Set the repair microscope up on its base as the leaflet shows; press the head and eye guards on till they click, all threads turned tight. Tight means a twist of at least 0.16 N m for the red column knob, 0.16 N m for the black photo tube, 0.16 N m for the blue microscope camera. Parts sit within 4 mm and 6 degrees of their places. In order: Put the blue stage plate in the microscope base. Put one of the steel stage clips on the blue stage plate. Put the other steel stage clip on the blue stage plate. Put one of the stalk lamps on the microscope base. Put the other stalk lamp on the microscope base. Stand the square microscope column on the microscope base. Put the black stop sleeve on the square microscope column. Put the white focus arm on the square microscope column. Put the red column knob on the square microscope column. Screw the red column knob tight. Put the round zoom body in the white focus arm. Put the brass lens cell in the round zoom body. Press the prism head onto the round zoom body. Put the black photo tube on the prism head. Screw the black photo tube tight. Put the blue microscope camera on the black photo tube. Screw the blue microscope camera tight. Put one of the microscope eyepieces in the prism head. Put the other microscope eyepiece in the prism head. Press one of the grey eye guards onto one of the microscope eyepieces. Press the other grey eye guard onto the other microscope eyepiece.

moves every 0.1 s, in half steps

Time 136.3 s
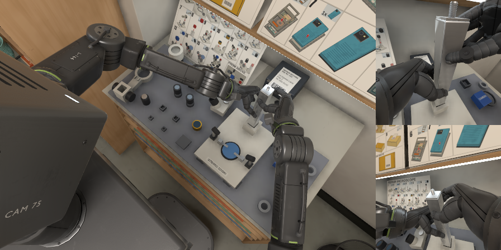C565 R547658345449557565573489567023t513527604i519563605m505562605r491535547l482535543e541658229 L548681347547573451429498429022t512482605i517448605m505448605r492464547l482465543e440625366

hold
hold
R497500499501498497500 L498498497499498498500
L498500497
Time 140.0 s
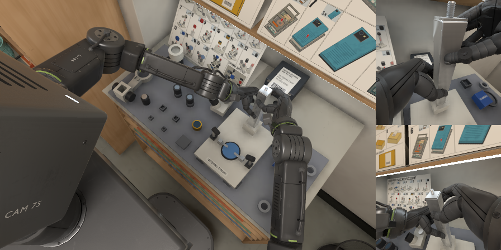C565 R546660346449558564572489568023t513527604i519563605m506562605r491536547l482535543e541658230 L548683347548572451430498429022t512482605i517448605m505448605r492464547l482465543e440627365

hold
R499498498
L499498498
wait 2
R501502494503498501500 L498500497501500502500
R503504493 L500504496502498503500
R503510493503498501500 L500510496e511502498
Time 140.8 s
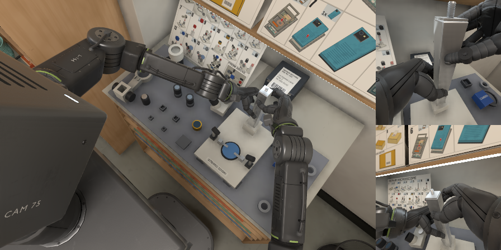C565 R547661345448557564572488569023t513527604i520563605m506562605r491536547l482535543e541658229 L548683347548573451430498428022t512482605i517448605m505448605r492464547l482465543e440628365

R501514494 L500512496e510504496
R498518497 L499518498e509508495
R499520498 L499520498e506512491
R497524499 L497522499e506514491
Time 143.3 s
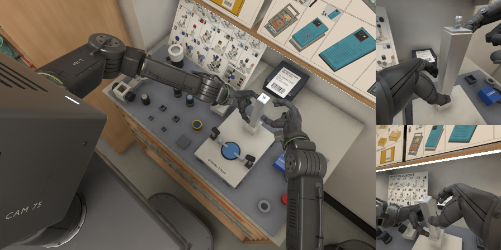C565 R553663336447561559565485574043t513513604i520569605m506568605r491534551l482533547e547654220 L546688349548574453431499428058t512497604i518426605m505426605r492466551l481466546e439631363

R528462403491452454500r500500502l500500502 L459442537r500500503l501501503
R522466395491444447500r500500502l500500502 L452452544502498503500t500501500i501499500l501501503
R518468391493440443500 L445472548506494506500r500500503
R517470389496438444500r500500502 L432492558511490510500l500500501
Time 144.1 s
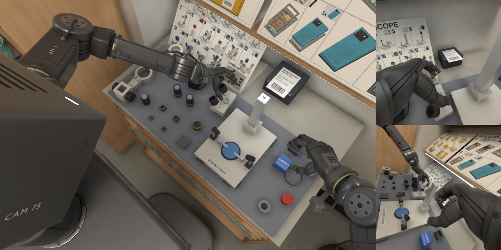C565 R560655298471592526490470595042t513512604i520567605m506567605r491534555l482533550e563624194 L523685371545583467440501420063t512499604i520423605m505423605r492466555l482467550e421620370

R510480402505446450500 L403532587515480521500
R506484419504456460500 L403532587515480521500
R505486439503466470500 L407532585513482520500
R503492463501480483500 L416530577511484519500e472484501
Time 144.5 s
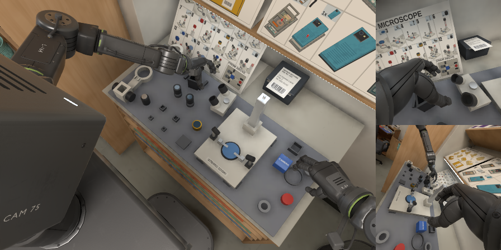C565 R562652285487596523461473588042t513512604i520567605m506567605r491534555l482533550e562612184 L507691387538590479449501414063t512499604i520423605m505423605r492466555l482467550e413618370

L426526567509486518500
R500500493501496497500 L442520552507488515500
R498498497 L457514538505492511500
L475508520
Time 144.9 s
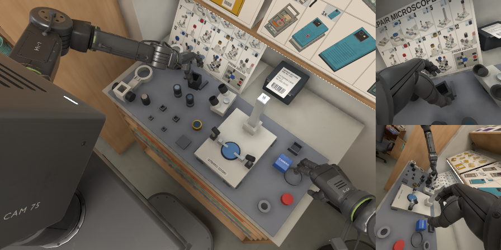C565 R562652284488597523458474587042t513512604i520567605m506567605r491534555l482533550e562610183 L498695396531594484455500411063t512499604i520423605m505423605r492466555l482467550e410615370

L487502510502498503500
hold
hold
hold
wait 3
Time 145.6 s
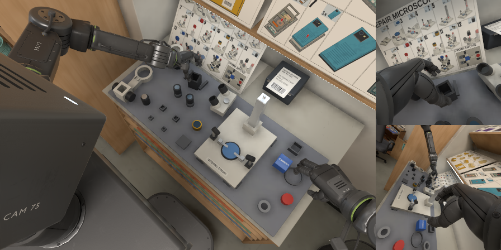C565 R562652284488597523458474587042t513512604i520567605m506567605r491534555l482533550e562609183 L497695397531594485455501411063t512499604i520423605m505423605r492466555l482467550e409615370

L499518498t501494500i500505500m500505500
L499536498500498500500
R499500498 L499548498t500494500i500505500m500505500
L499550498t500495500i500505500m500505500
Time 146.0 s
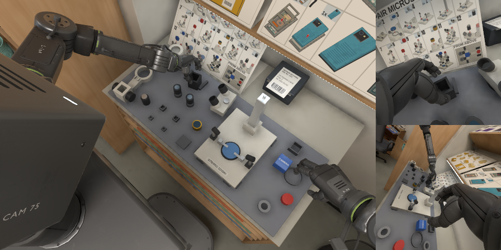C565 R562652284488597523458474587042t513512604i520567605m506567605r491534555l482533550e562609183 L497701397531594485456500410052t513493604i520428605m505428605r492466555l482467550e411618370

L497544499t500495500i500505500m500505500
L499536498t500495500i500505500m500505500
Lt500495500i500505500m500505500
L499510498t500496500i500505500m500504500
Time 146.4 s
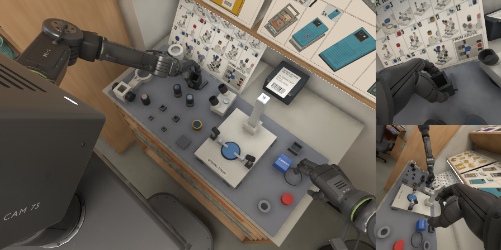C565 R562652284488597523458474587042t513512604i520567605m506567605r491534555l482533550e562609183 L497706397531594485456500410042t513488604i520434605m505433605r492466555l482467550e413622368

Lt500496500i500505500m500504500
Lt500496500i501500500m500504500
Li500502500m500501500
Lt501488498i499506499m500505499r500500498l500499498
Lt501480496i499511498m500509498l501500498
Lt501478495i499512498m500510497r500500497
Lt501478495i499513498m500512497l501500498
Lr500500498
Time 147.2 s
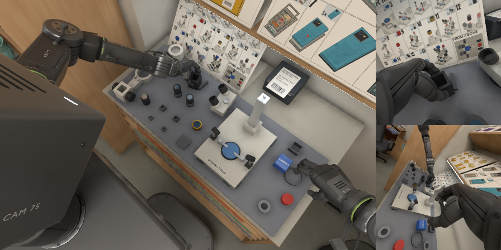C565 R562652284488597523458474587042t513512604i520567605m506567605r491534555l482533550e562610183 L497707397531594485456500410035t513485604i520437605m506436605r492466553l483467547e413623368

Lr500500498l500500498
L498496497t502477494m499511497r500500498l500500498
L498474497
L501448497500502500500r500500498l500500498e488466512
L506418494500506500500e484448517
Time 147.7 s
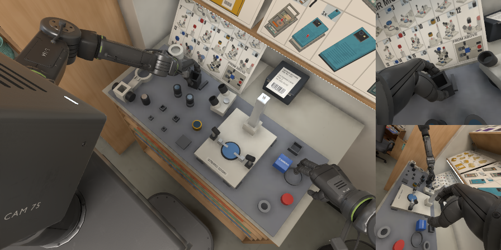C565 R562652284488597523458474587042t513512604i520567605m506567605r491534555l482533550e562610183 L497703396531594485456500410035t513485604i520437606m505437605r492466550l482467545e412621369

L512398488500508500500e483438518
L520386476499510498500r499499498l500499499e484434517
L531380467499510498500e492440514
L541380456500510500500
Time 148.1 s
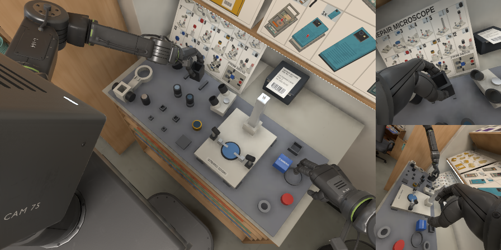C565 R562652284488597523458474587042t513512604i520567605m506567605r491534555l482533550e562610183 L501685393530594484452501412035t513485604i520437606m505437605r492465548l482466544e409610372

L550382448498512501500
L556388442498512501500
L562394436497512499500
L566400431499512498500
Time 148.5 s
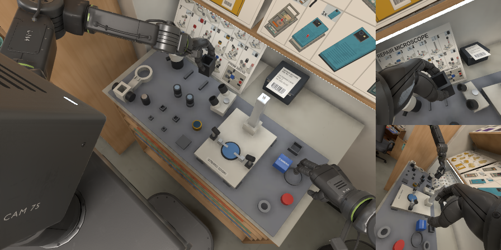C565 R562652284488597523458474587042t513512604i520567605m506567605r491534555l482533550e562610183 L510666384529594482446500416035t513485604i520437606m505437605r491465548l482466543e411603373

L568406428500512500500e554464512
L573414425500512500500e567462510
L576420421500510500500
L581430418500510500500
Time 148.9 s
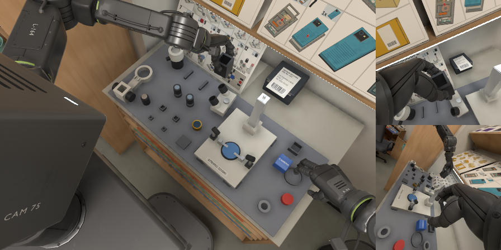C565 R562652284488597523458474587042t513512604i520567605m506567605r491534555l482533550e562610183 L522652372528594480441500419035t513485604i520437606m505437605r491465548l482466543e422598375

L585440413500510500500
L587452412499512498500
L585464413499512498500e599486486
L577476420499510498500e596486481
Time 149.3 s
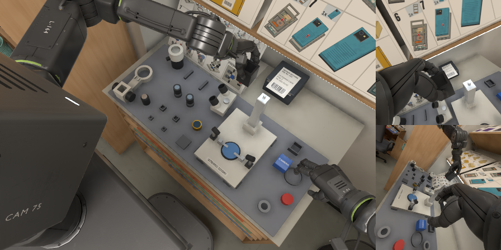C565 R562652284488597523458474587042t513512604i520567605m506567605r491534555l482533550e562609183 L535644359527594478437500423035t513485604i520437606m505437605r491465548l482466543e438595374

L565488430500508500500
L548506447
L530522465499504498500
L515534482
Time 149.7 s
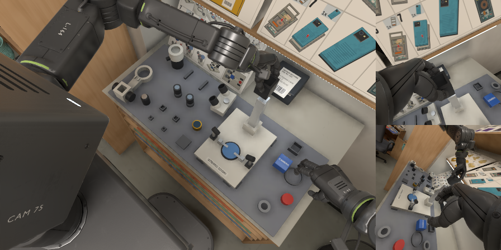C565 R562652284488596523458474587042t513512604i520567605m506567605r491534555l482533550e562609183 L546643348525594477433500426035t513485604i520437606m505437605r491465548l482466543e450595371

L505536492
L499526498
hold
hold
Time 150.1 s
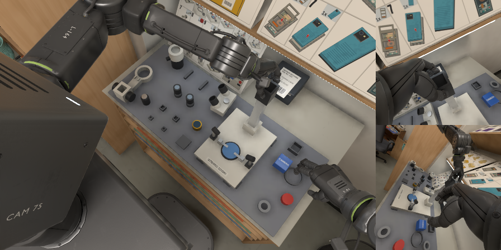C565 R562652284488597523458474587042t513512604i520567605m506567605r491534555l482533550e562609183 L548648346526594476433500426035t513485604i520437606m505437605r491465548l482466543e451598370

hold
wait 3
L495498503
hold
hold
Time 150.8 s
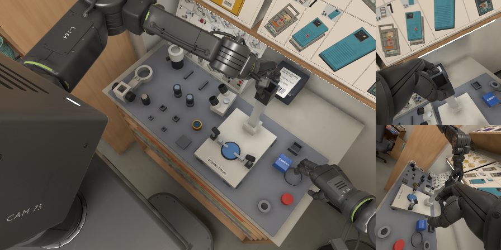C565 R562652284488596523458474587042t513512604i520567605m506567605r491534555l482533550e562609183 L547648346526594476433500426035t513485604i520437606m505437605r491465548l482466543e451598370

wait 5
L497500499
L497502499500498500500
L497504499
L496504500
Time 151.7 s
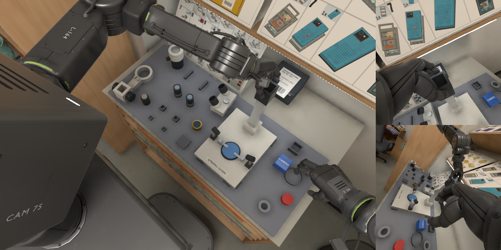C565 R562652284488596523458474587042t513512604i520567605m506567605r491534555l482533550e562609183 L548649346526594477433500426035t513485604i520437606m505437605r491465548l482466543e451599370

L496504500
L496506500
L497506499
L497506499
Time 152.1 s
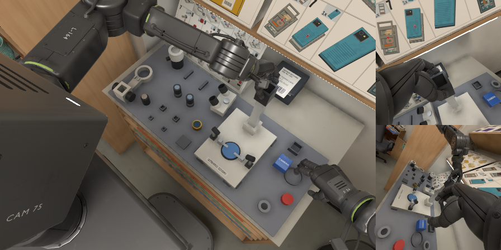C565 R562652284488596523458474587042t513512604i520567605m506567605r491534555l482533550e562609183 L547650346526594477433500425035t513485604i520437606m505437605r491465548l482466543e451599370

L497506499
L497508499
hold
hold
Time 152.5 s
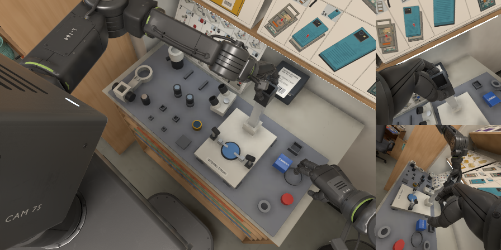C565 R562652284488596523458474587042t513512604i520567605m506567605r491534555l482533550e562610183 L547651346526594477433500425035t513485604i520437606m505436605r491465548l482466543e451600370

hold
hold
hold
L494518499498500497500
L494540499496502493500
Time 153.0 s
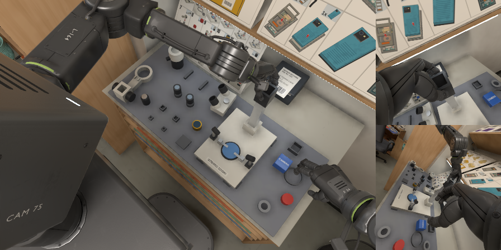C565 R562652284488596523458474587042t513512604i520567605m506567605r491534555l482533550e562609183 L547652346526594476433500426035t513485604i520437606m505436605r491465548l482466543e451601370

L494552501488500484500e478540502
L493554504480500475500
L490550504474500469500
L490550504471500468500
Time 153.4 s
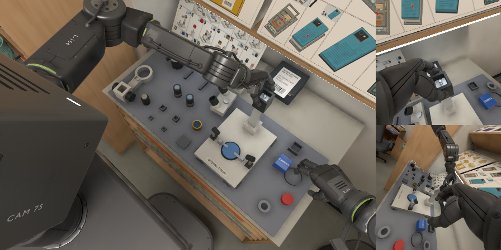C565 R562652284488596523458474587042t513512604i520567605m506567605r491534555l482533550e562610183 L547661347537587468433501426035t513485604i520437606m505437605r491465548l482466543e446609370

L492554502476500472500
L494560501482500478500
L494566501489500486500
L494566499
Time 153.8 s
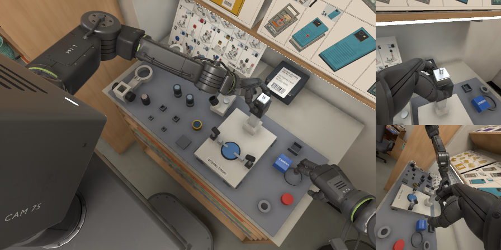C565 R562652284488597523458474587042t513512604i520567605m506567605r491534555l482533550e562610183 L547669347547578458433500426035t513485604i520437606m505437605r491465548l482466543e440620369

L496568498
L496568498e507536481
L497566499e509534480
L497564499
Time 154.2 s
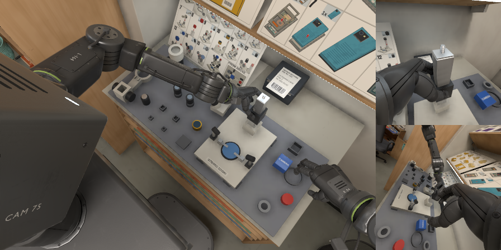C565 R562652284488597523458474587042t513512604i520567605m506567605r491534555l482533550e562609183 L547682346548576457433501426035t513485604i520437606m505437605r491465548l482466543e440627365

L497558499
L496546498
L496528498
hold
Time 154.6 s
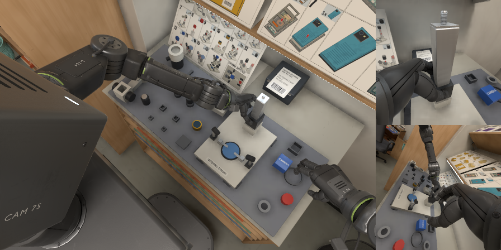C565 R562652284488597523458474587042t513512604i520567605m506567605r491534555l482533550e562609183 L547690346548576457433501426035t513485604i520437606m505437605r491465548l482466543e441632362

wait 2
L497500499
hold
Lt501488498i499507499m500505499
L499500498t500499500i500500501m500501500
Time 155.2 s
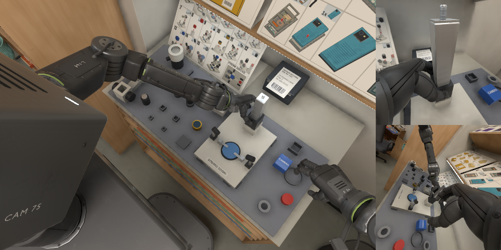C565 R562652284488596523458474587042t513512604i520567605m506567605r491534555l482533550e562609183 L547691346548576457433501426036t513485604i520436606m505436605r491465548l482466543e441632362

Lt500501500i500499500m500499500
L497498499t500502500i500499500m500499500
Lt500502500i500498499m500498500
L496496500t500502500i500497500m500498500
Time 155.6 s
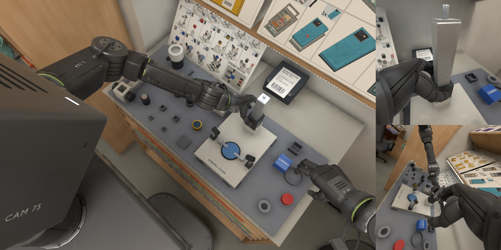C565 R562652284488596523458474587042t513512604i520567605m506567605r491534555l482533550e562609183 L547692346548576457433501426041t512488605i520434606m505434605r491465548l482466543e441632362

L490486506t500508500i500492499m500491500r500500502l500500501
L478468518t500512500i500488500m500487501r500501505l500501504
L466456525504502502500t500515500i500486500m500485501
L457450529509506506500t500510500m500491500
